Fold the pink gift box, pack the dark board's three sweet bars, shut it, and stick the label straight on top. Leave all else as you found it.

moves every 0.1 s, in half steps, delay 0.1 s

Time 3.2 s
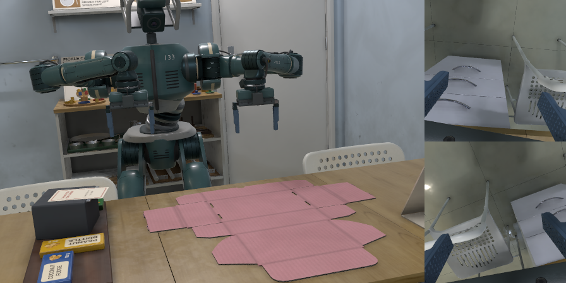C512 R434568610500600500600500509110e365523638 L531574623501600500600499510110e568529687

hold
B503501501
B510503502
B519507504
B529511506
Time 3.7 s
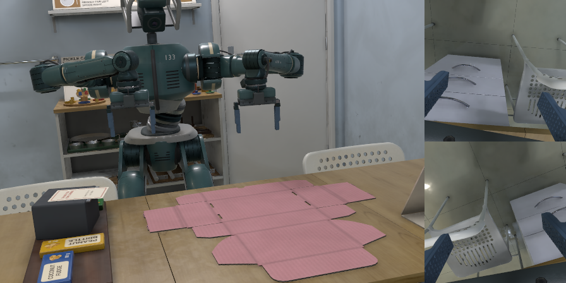C512 R436568608500600500600500509110e366523636 L532574621501600500599499510110e569528685

B539514508
B546516510
B552518511
B557520512
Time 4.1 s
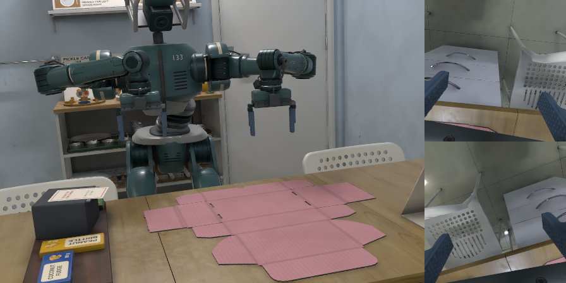C512 R447568591500600500599500512110e376523619 L543574606501600500599499513110e577528673

B561522513
B563523514
B564523514
B563523513
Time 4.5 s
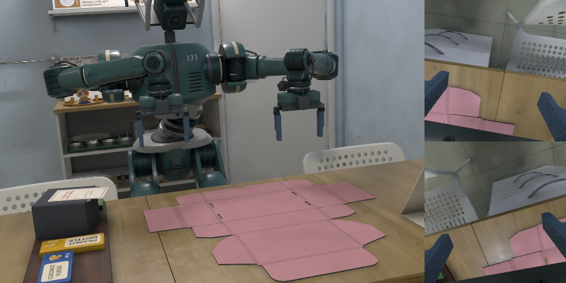C512 R462568569500600500599500515110e392523592 L558574587501600500599499516110e591528654

B560522512
B556520512
B550518511
B543515509
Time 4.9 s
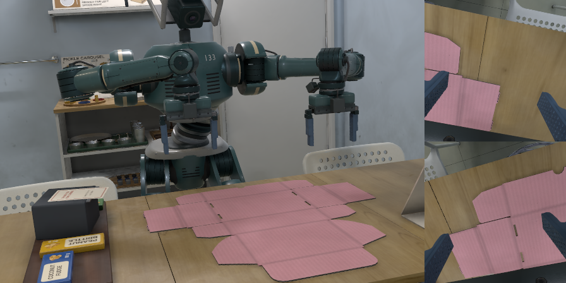C512 R483568542500600500598500520110e410523565 L578574565500600500598499521110e606529634

B535512508
B527509506
B518506504
B508503502
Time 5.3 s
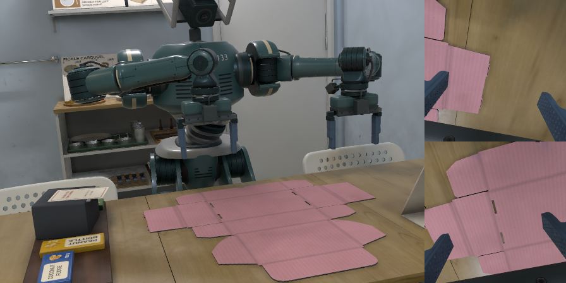C512 R493568530500600500598500522110e421523548 L587574555500600501597499522110e615529623

hold
hold
hold
hold
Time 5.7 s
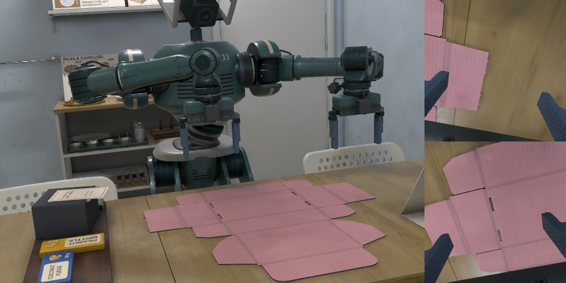C512 R494568529500600500598500522110e422523547 L588574554501600500597499523110e617528622

hold
L465500473494500499486
L432500448488500497500
L417500437485500496500
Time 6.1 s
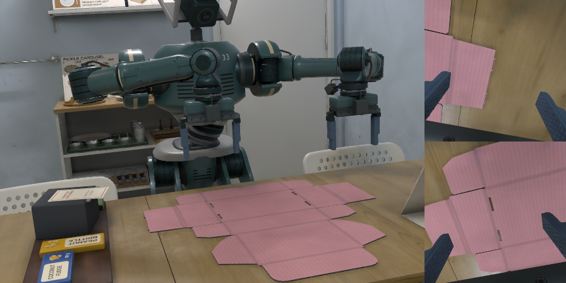C512 R494568528500600500598500522110e422523547 L586574551501600499597500523106e616529620

L418502439486500498500
L419506438486498498500
L421510439486498498500e459498441
L428520446486500498500e459504451
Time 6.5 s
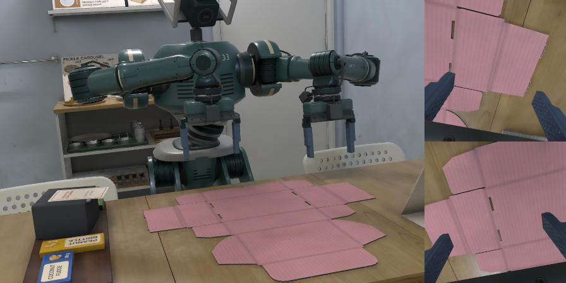C512 R494568528500600500598500522110e422523546 L566575536504599487597499524096e608530605

L440526455486500498500e462514458
L456526468490500500500e471514471
L472524479494500499500e481512481
L487510489e491506492
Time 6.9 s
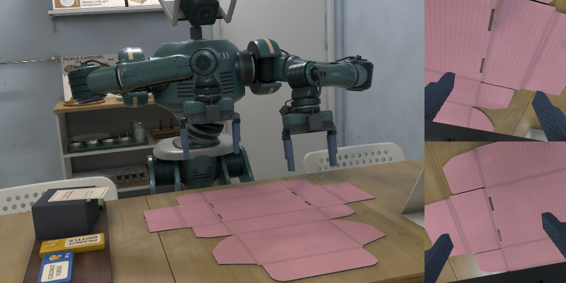C512 R494568528500600500598500522110e422522546 L554580527505598480597500524096e600532596

Le499500498
L502498499498500501500
hold
L500500500
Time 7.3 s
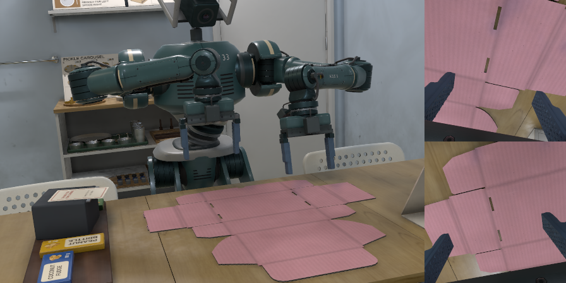C512 R494568528500600500598500522110e422523547 L553581526505597478597500524096e599532594

R501500502
R505502504502500496500
R513502508504500492500
R517504513505500489500e496500501
R524504519507500485500e491500502
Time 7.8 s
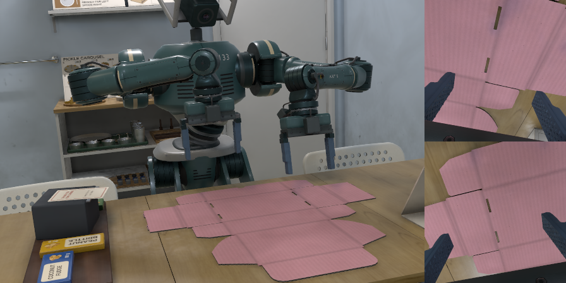C512 R495568529502600501598498522110e422523546 L553581526505597478597500524096e599532594

R529502523509502481500e491504502
R536500526511502477500e493510500
R540498530514502475500e491508502
R544494537516504471500e487504502
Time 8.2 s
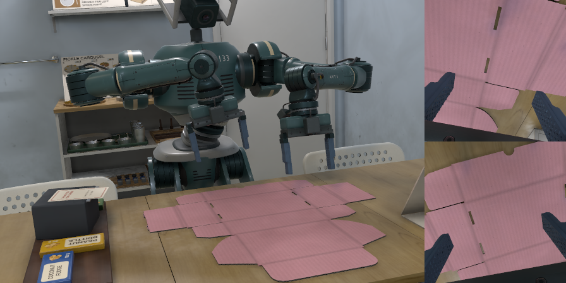C512 R502569534516598507596483520110e421524547 L553581526505597478597500524096e599532595

R550492541518506467500e487512502
R554482543521508465500e486514501
R553476545524508462500e484512502
R556466546528512460500e482510503
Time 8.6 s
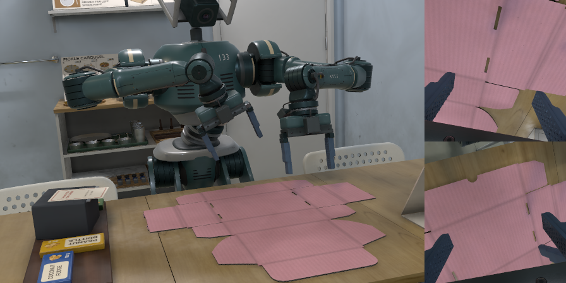C512 R512566542539590519590459513110e418526547 L553581526505597478597500524096e599532595

R555458544529514459500e485514503
R554446543534516458500e481514504
R549438536537520456500e479512505
R543432528540524456500e478514507
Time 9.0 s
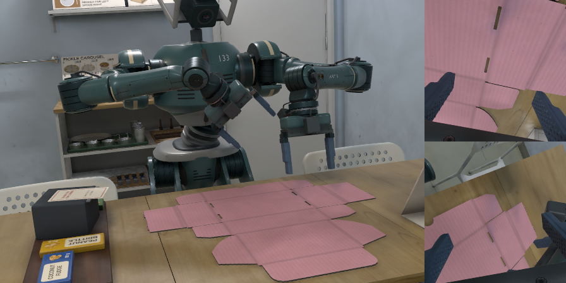C512 R523559551563572530576435495110e415529548 L553581526505597478597500524096e599533594

R537424520542526456500e476520508
R530422508545528457500e479522508
R522422496549532459500e479516508
R514420482553536461500e474514509
